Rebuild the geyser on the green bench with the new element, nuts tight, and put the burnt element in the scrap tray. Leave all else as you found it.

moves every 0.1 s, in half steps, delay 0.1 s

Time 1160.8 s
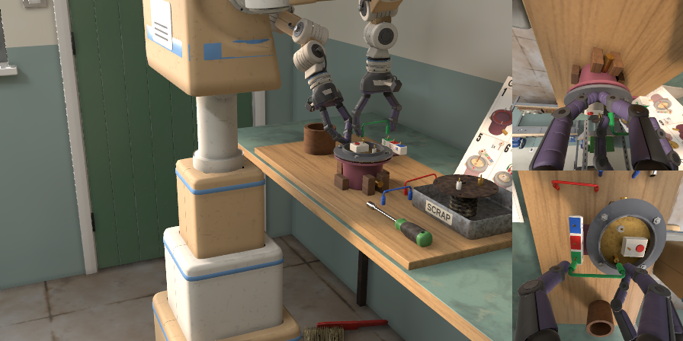C520 R574606629500600500407500462080t500450646i500547647e571511581 L555613631536582456578500562000t500509645i500495646e511543712

hold
L498498496
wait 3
L499498498
L501502497
L502504495
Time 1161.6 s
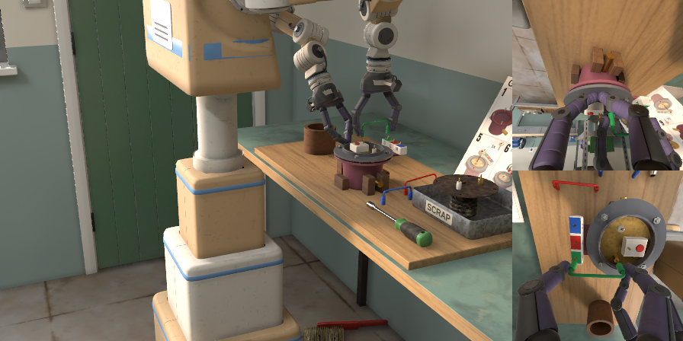C520 R574606629500600500407500462080t500450646i500547647e571511581 L555613630536582456578500562000t500509645i500495646e512543712

L501508493t500496498i500507497
Lt500487494i500521489
Lt500478488i500532479
R500498496 Lt500477487i500534477
L501508497500500500500
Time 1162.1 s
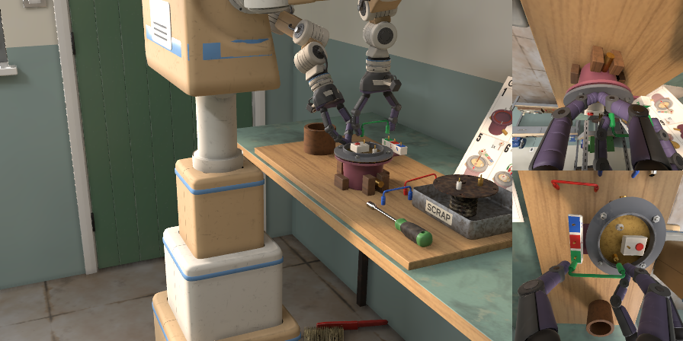C520 R574606629500600500407500462080t500450646i500547647e570511582 L555614630536582456578499562000t500507644i500496645e512543711

Lt500478487
Li500534477
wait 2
R501500497497500499500
R503504497497502499500 L502508495
R501508497497502499500
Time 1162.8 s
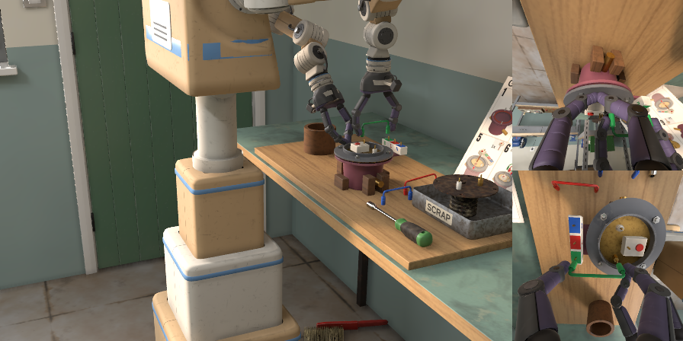C520 R574606629500600500407500462080t500450646i500547647e570511582 L555614630536582455579499562000t500506644i500496645e512544711

R500508496
R500508496
R500508496
hold
hold
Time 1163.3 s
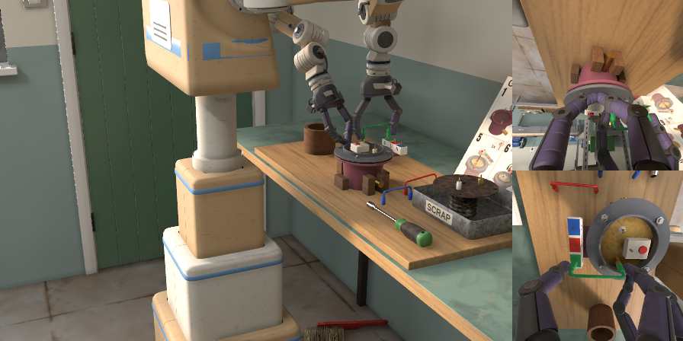C520 R574609629500600498407500463080t500450646i500547647e570512583 L555614630536582455579499562000t500506644i500496645e512544711

hold
hold
hold
R500498496
hold
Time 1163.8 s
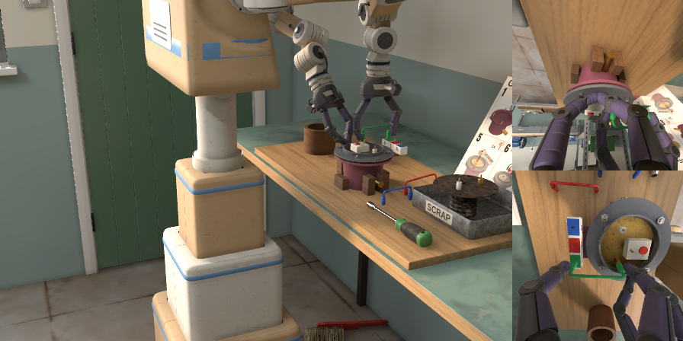C520 R574609629501600498407500463080t500450646i500547647e570513583 L555614630536582455579499562000t500506644i500496645e512544711

R500498496
hold
hold
R498502496
R498506496
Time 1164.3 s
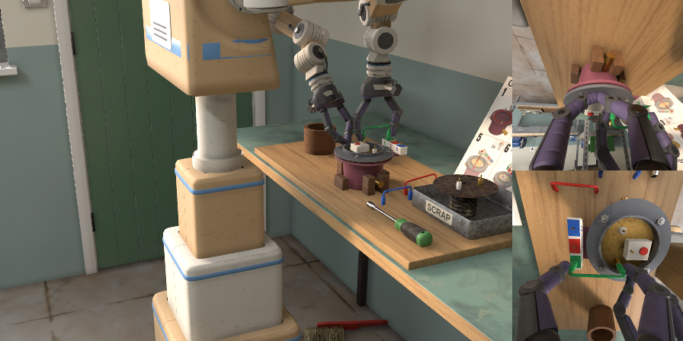C520 R574609629501600498407500463080t500450646i500547647e570513583 L555614630536582455579499562000t500506644i500496645e512544711

R498506496
hold
hold
Rt500504500i500494500
Rt500501500i500500501
Rt500498500i500502500
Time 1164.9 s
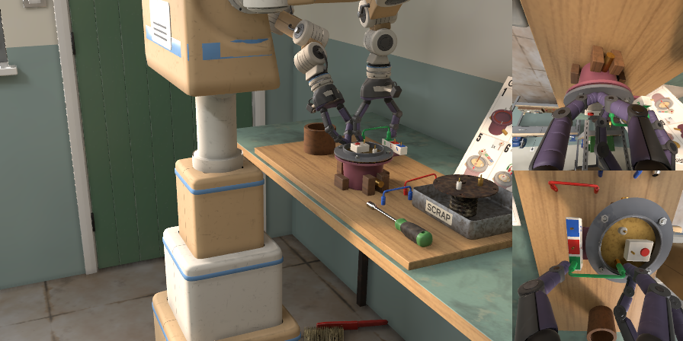C520 R574610629501600498407500463080t500450646i500547647e570513583 L555614630536582455579499562000t500506644i500496645e512544711

Rt500496500i500504500
hold
Rt500498500i500503500
hold
Rt500501500
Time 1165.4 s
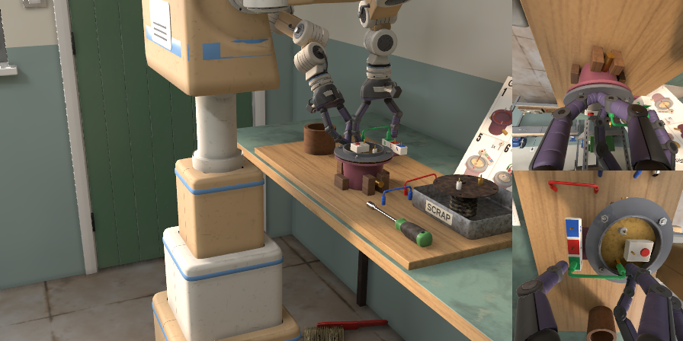C520 R574610628501600498407500463088t500446646i500551647e570513583 L555614630536582455579499562000t500506644i500496645e512544711

R501488497
R501472497
R499460498
R498456496
R498464496499500503500t500512500i500489500
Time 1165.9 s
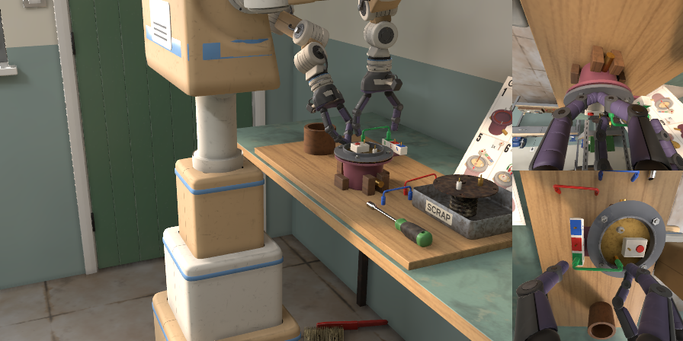C520 R574605629501600499407500463088t500447646i500552647e570511582 L555614630536582455579499562000t500506644i500496645e512544711

R500478496497502508500
R499488498495502513500t500510500i500489500
R501492497496502515500t500505500i500489500
R501492497496502515500t500503500i500488500
R499492498496502515500t500505500i500488500
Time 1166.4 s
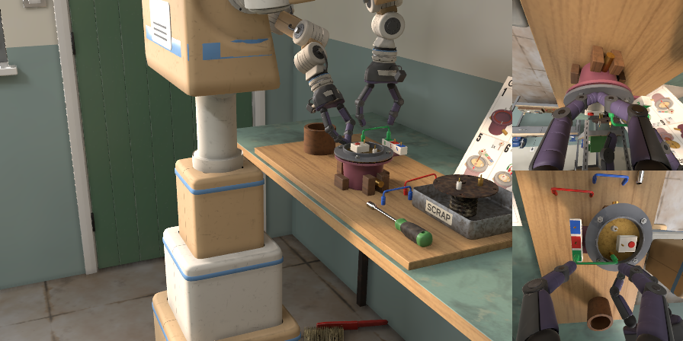C520 R574601629492600496407491465061t500460646i500538647e569508583 L555614630536582455579499562000t500506644i500496645e512544711

R499494498499502512500t500511500i500489500
R498496496t500512500i500494499
Rt500501500i500496499
Rt500503499i500491498
Rt500502500i500498500
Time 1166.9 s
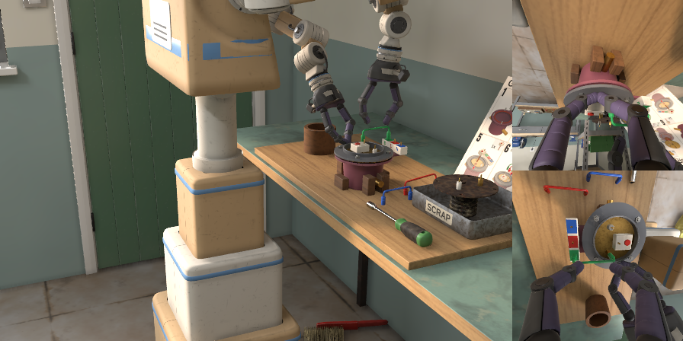C520 R574600629485599495407484466039t500469646i500526646e569508585 L555614630536582455579499562000t500506644i500496645e512544711

R498500496t500507499i500495499
R497506497498498501500t500503500i500503501
R497510497
R497510497
R498512496
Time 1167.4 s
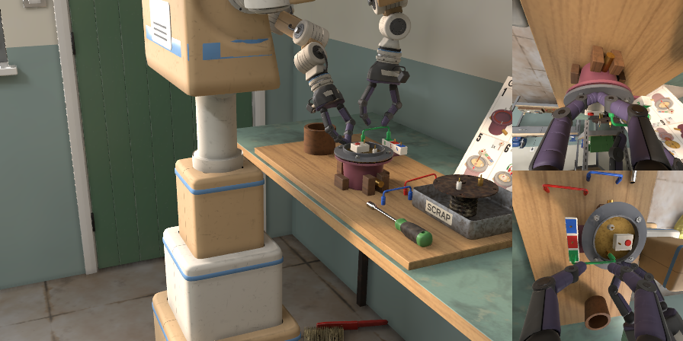C520 R574601629485599494408484465032t500475645i500524647e568509586 L555614630536582455579499562000t500506644i500496645e512544711

R498516495t500499501i500501500
R495516494t500498502
Rt500496503
hold
Rt500495503
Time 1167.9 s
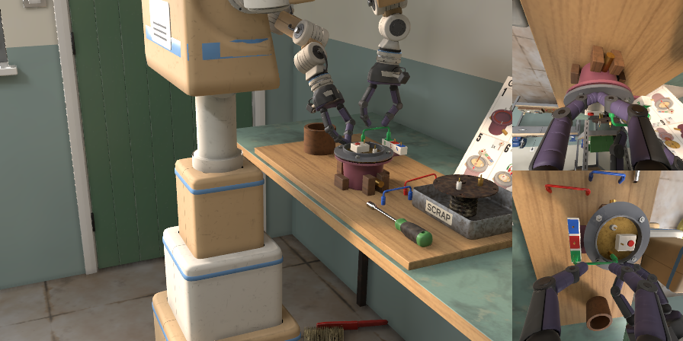C520 R575601629487599494407486465030t500477645i500525647e568510586 L555614630536582455579499562000t500506644i500496645e512544711

Rt500494503
R496504491499498503500t500480503i500512500
R501488484t500464501i500524500
R524484465501500497500t500450498i500534500
R551498442505500491500t500458495i500529500
R566510424505498487500t500487498i500518499
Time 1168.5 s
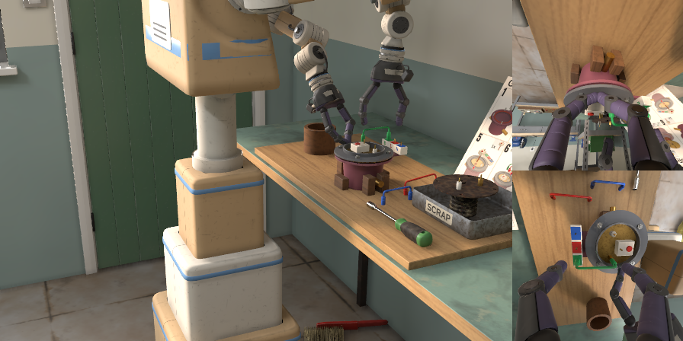C520 R578600625488599495407487465098t500436646i500551648e570508583 L555614630536582455579499562000t500506644i500496645e512544711

R572518417507498486500t500504501
R573522419506498484500t500509502
R569530425506498484500
R552542441505500487500t500503501
R532558464
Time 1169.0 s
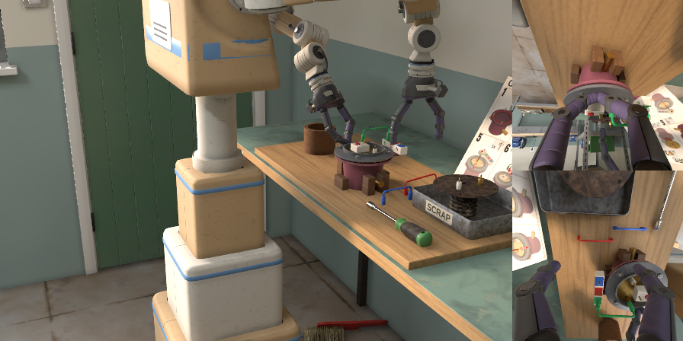C520 R596606606501600500407501463111t500435646i500563647e576509564 L555614630536582456579499562000t500506644i500496645e512544711

R512566483501500497500e498540505
R502562495e497538517
R499544498 L501508497
R497518499
hold
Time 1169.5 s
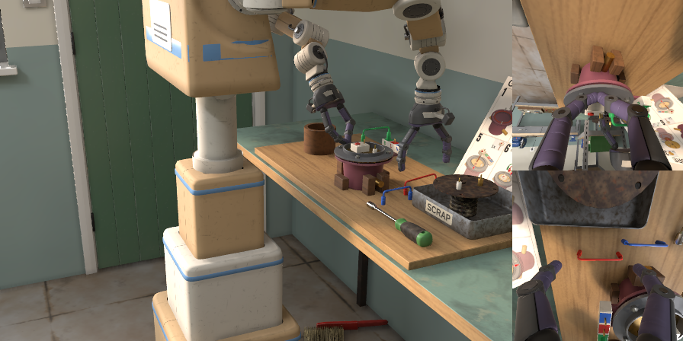C520 R599620603503600501407503463110t500436646i500563647e576518563 L555614630536582455579499562000t500506644i500496645e512544711

hold
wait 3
R498498501
hold
hold
hold
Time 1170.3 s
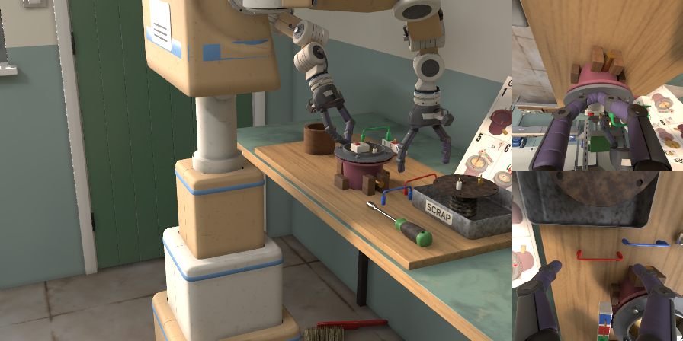C520 R599620603503600501407503463110t500436646i500563647e576518563 L555614630536582455579499562000t500506644i500496645e512544712

R497522499
R495546498
R495558498
R497552497
R497542499
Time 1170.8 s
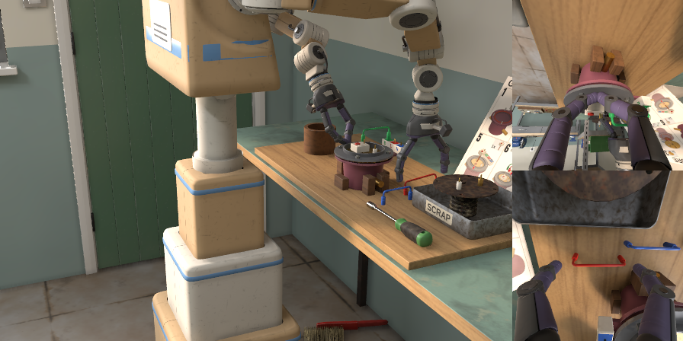C520 R599628603503600501407503463110t500436646i500563647e575524565 L555614630536582455579499562000t500506644i500496645e512544712

R497528499
R497514497
hold
hold
R499498498t500504500i500495500
